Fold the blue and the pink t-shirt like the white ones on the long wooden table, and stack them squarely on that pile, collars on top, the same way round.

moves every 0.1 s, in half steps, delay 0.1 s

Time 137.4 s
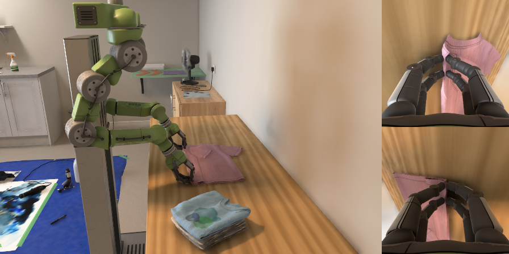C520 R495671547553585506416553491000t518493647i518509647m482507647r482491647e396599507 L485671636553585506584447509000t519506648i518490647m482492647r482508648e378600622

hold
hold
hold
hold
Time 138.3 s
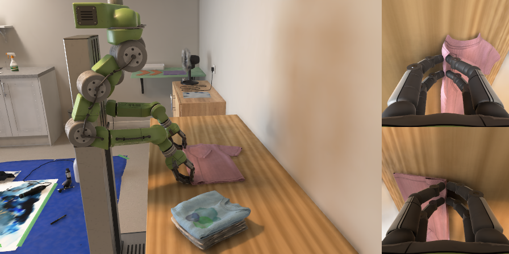C520 R495671547553585506416553491000t518493647i518509647m482507647r482491647e396600507 L485671637553585506584447509000t519506648i518490647m482492647r482508648e377602621

hold
R500500500
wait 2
Rt500523486i500467479m500466477r500534478 Lt500474484i500536478m500534478r500465476
R500498500t500510493i500482489m500481488r500519488 L500498500t500488491i500521488m500519489r500480487
R500496500500500502500t500492499i500504498m500505497r500496497 L500496500500500502500t500508498i500498498m500496498r500504497
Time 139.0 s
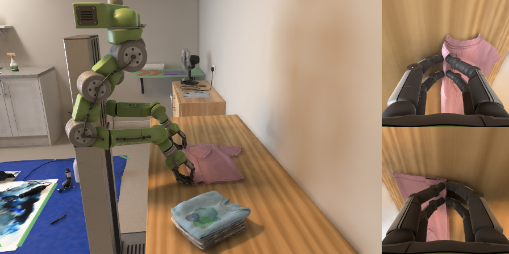C520 R495671547552585506416553491000t518492646i518509646m482507647r482491647e396600507 L485670636553585506584447509001t519508647i518491646m482492646r482509647e377602621

R500496500t500483500i500515500m500517499r500485499 L500496502t500518499i500485500m500484500r500516499
R500496500500500502500t500481501i500519501m500520500r500482500 L500496502500500502500t500518500i500482501m500481501r500517500
Rt500487501i500515502
R500496500500500502500t500496500i500506501m500506501r500494501 L498498500500500502500t500504500i500494500m500494500r500506500
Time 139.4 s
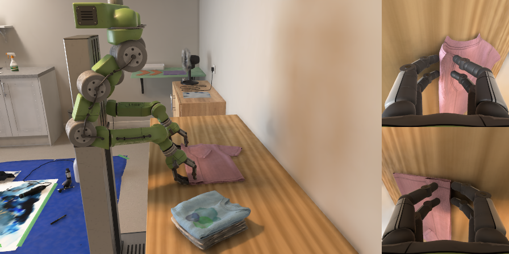C520 R495670547551586506415552491034t518475647i518524646m482524646r482476646e396600508 L485670637552585506585448509033t519525647i518476647m482476646r482524647e378602621

R500496500 L498498500i500499500m500499500r500501500
R500496502500500502500t500501500 L500496500498500502500t500499500
Ri500499500r500501500 L500496502
R500496500500500502500 L500496502500500502500
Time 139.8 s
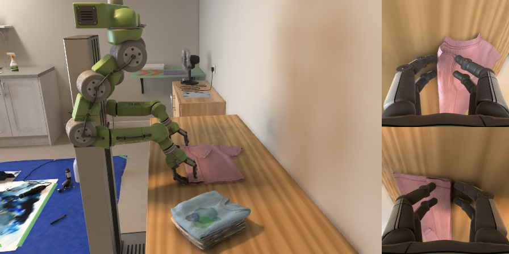C520 R495669547551586506414551491035t518475646i518525647m482525647r482475647e397600508 L484669637551586506585449510035t519525647i518475647m482475646r482525647e378602620

hold
L500498500
hold
R500500500
hold
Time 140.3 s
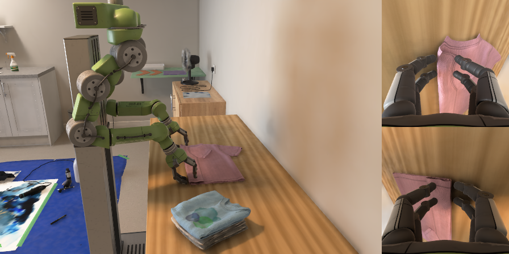C520 R494669547550586506414550491034t518475646i518525647m482525647r482475647e396600508 L484669637550586506586450510034t519525647i518475647m482475646r482525647e378602620

hold
hold
L502502500
L502502502
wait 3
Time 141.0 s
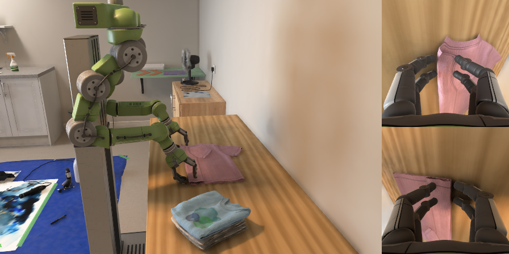C520 R494669547550586506414550491034t518475646i518525647m482525647r482475647e396600508 L484669637550586506586450510034t519525647i518475647m482475646r482525647e378603620

R496486500498500504500 L498486500500500504500
R494472500498500506500 L496472500500500506500
R496462500499500508500e498508506 L496464500499500508500e500502502
R500460500499500510500 L498462500497500510500e510504503
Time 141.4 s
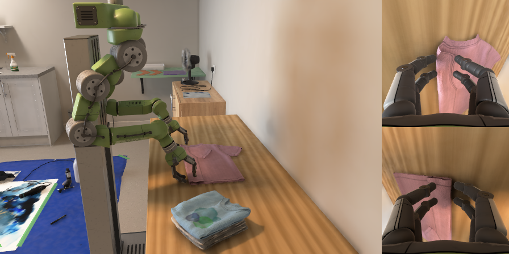C520 R493665547548588505413548490034t518475646i518525647m482525647r482475647e396600508 L483665637548588506587452510034t519525647i518475647m482475646r482525647e378603620

R506460502499500512500 L504460500499500512500e526512506
R512460503497500514500 L512460503499500516500
R520464503497500516500 L520464503499500516500
R526466504499500516500 L526466502497500516500
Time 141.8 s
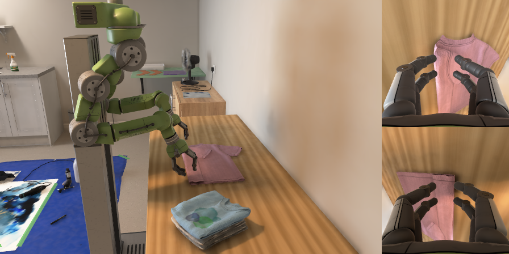C520 R494657547540592504409540490034t518475646i518525647m482525647r482475647e400602514 L484657637540592505591460510034t519525647i518475647m482475646r482525647e385607622

R528472504499500514500 L528472502497500514500
R526476502499500512500 L528476502499500512500
R518486501499500508500 L518486503499500508500
R506494500
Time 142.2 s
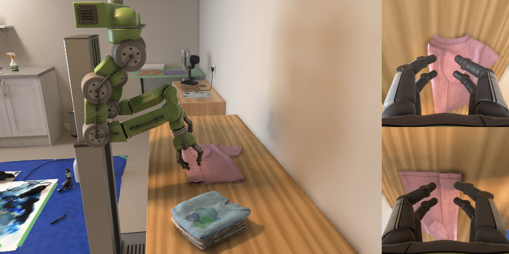C520 R499652547531595504406532490034t518475646i518525647m482525647r482475647e409606520 L489652638532595504594468511034t519525647i518475647m482475646r482525647e397612624

hold
hold
hold
hold
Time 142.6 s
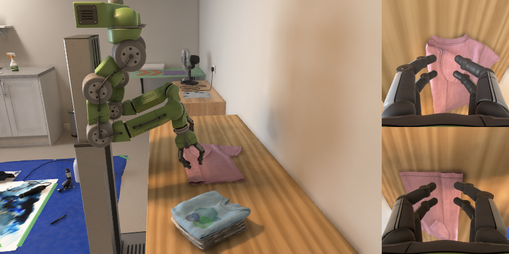C520 R500651547531595504405531490034t518475646i518525647m482525647r482475647e409606520 L490652638531595504594469511034t519525647i518475647m482475646r482525647e397612624

R516502503500500502500 L518500495500504502500
R530502504500500504500 L539500493502506504500
R542500505498500506500 L553500492502508506500
R546500507497500508500 L557500490501510508500
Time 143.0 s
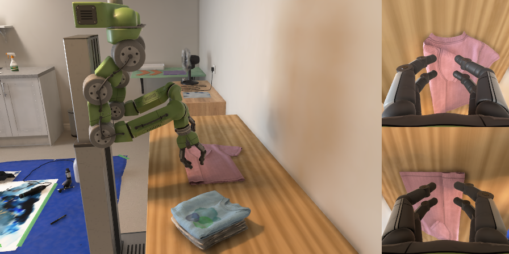C520 R503652548529596504405529489034t518475646i518525647m482525647r482475647e415608523 L494652637529596503595471508034t519525647i518475647m482475646r482525647e405615626

R548500507499500508500 L561500488501512508500
R548502507499500508500 L563500488501512508500
R550502507499500508500 L565500488501512508500
R550502507499500508500 L565500488501514508500
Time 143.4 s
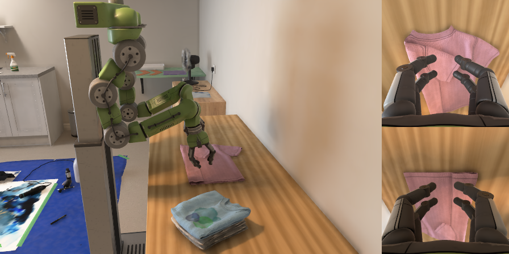C520 R514653550522597503403522489034t518475646i518525647m482525647r482475647e428610528 L509652634523597502597477499034t519525647i518475647m482475646r482525647e422617629

R552502508499500508500 L567502489501514508500
R552504508499500510500 L569502489501514508500
R552506508499500510500 L569502489501514508500
R552506508497500510500 L569502489501514508500
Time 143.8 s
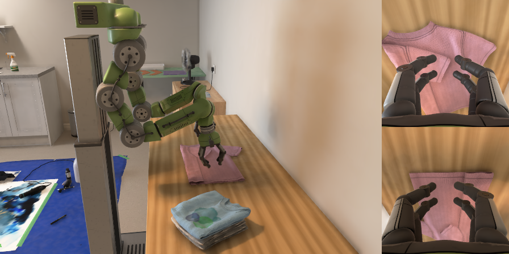C520 R524653551516599502402516489034t518475646i518525647m482525647r482475647e443610532 L521653632517599501598483490034t519525647i518475647m482475646r482525647e440617629

R552508508497500510500 L567502489501514508500
R552506508499500508500 L567502489501514508500
R548510507499500508500 L565504488501514508500
R546512507499500508500 L563506488501514508500
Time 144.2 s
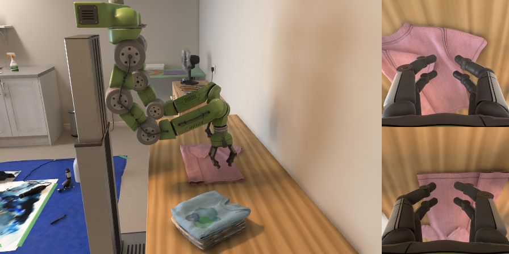C520 R535655553509600501401509489034t518475646i518525647m482525647r482475647e457608535 L536654630510599501597490480034t519525647i518475647m482475646r482525647e457612629

R544516507499500508500 L561512490501516508500
R542520505499500508500 L557520492501516508500
R540524505499500508500 L553528494501514508500
R538526507499500508500 L551532493499512508500
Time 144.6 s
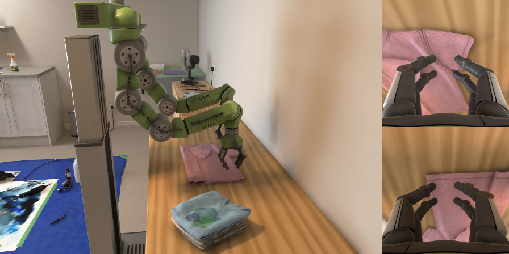C520 R544660554502600500401502489034t518475646i518525647m482525647r482475647e469606537 L548657628503600501595498469034t519525647i518475647m482475646r482525647e471606628

R534528506500500506500 L547534493500512506500
R530526506500500506500 L543534493502512506500
R526524504500500506500 L536532494502510506500
R524520504500500504500 L532526496500508504500
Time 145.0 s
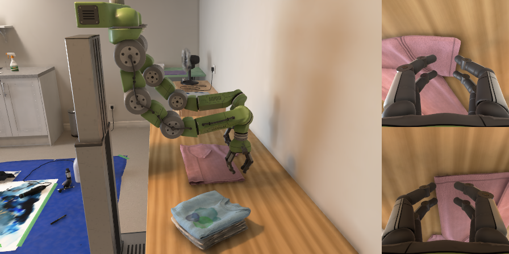C520 R552666555496600500401496489034t518475646i518525647m482525647r482475647e479603539 L559666626496600502591505460034t519525647i518475647m482475646r482525647e484598627

R512514503 L518516497500506502500
R502504502
R496498500
hold
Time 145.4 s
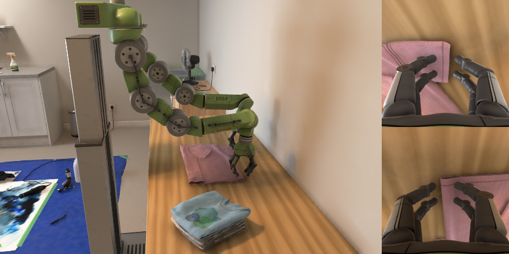C520 R554668556495600500401495489034t518475646i518525647m482525647r482475647e481603540 L562668626495600502590506457034t519525647i518475647m482475646r482525647e488594627

hold
hold
L498498500
R498498500 L496496500
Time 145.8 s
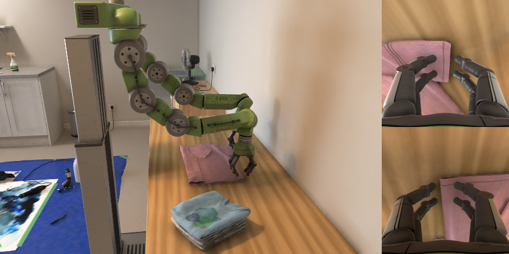C520 R554668555495600500401495489034t518475646i518525647m482525647r482475647e481603540 L562668626495600502590506457034t519525647i518475647m482475646r482525647e488594627

hold
hold
hold
hold
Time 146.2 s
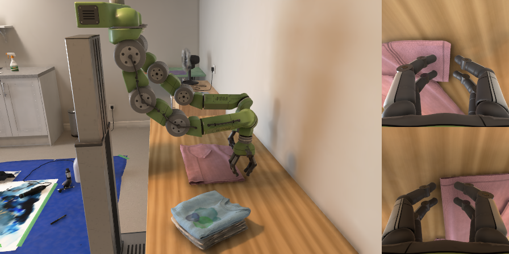C520 R554668555495600500401495489034t518475646i518525647m482525647r482475647e481603540 L561668626495600502590505458034t519525647i518475647m482475646r482525647e487595627

R498504500 L496504500
R498510500 L496508500
R496512502 L496512500
R496512502 L496510500
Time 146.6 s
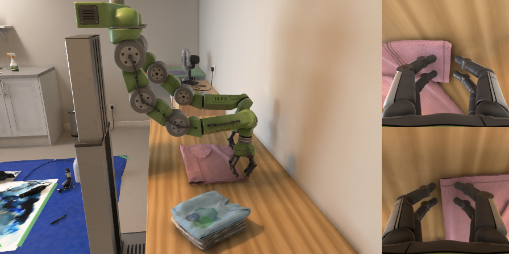C520 R554669555495600500401495489034t518475646i518525647m482525647r482475647e481603540 L561669626495600502590506458034t519525647i518475647m482475646r482525647e487595627

R496512502 L494510500
R498510502 L494510500
R498510502500500500500 L494512500
R498510500 L496510502
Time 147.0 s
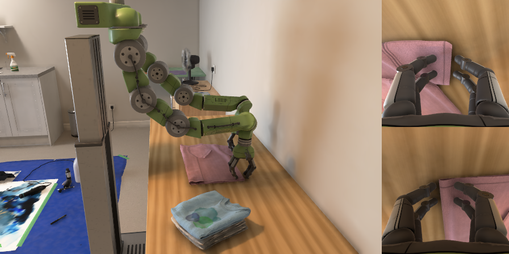C520 R554672556495600500401495489034t518475646i518525647m482525647r482475647e481603540 L561672626495600502590506457034t519525647i518475647m482475646r482525647e487595627

L496506500
R496506500
hold
L496502502500500500500
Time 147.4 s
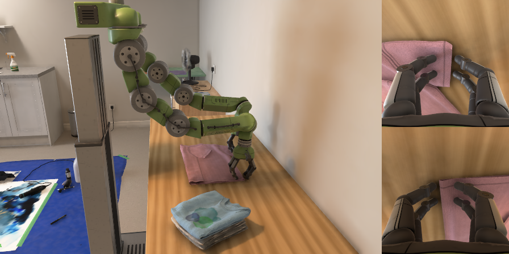C520 R554673556495600500401495489033t518476646i518525647m482525647r482476646e481603540 L561673626495600502590505458034t519525647i518475647m482475646r482525646e488595627

hold
Rm500499500r500499501
hold
L496502500
Rt500503501i500496500m500496500r500503501 Lt500496500i500504500m500503500r500496500
R492504499t500504501i500495500m500495500r500504501 L492502501500500500500t500495500i500505500m500504500r500495500
